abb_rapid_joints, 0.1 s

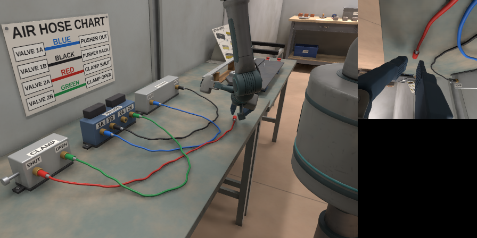R joints -9 68 127 42 -56 30, 490 -67 903, 53 -48 -70, 79 59 19, 24. Torso joints 412. Base. Camera -148 726 1346, 71 -56 -44, -62 -79 0
MoveAbsJ [-8.9,68.4,127.1,41.7,-56.1,30.3], vmax, fine, tool0;
g_MoveTo 24.0;
Set_torso [412.2];
Set_base [0.0,0.0,0.0];

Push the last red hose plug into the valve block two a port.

MoveAbsJ [-7.8,71.3,124.0,40.4,-56.3,29.8], vmax, fine, tool0;
Set_base [0.1,0.0,0.0];
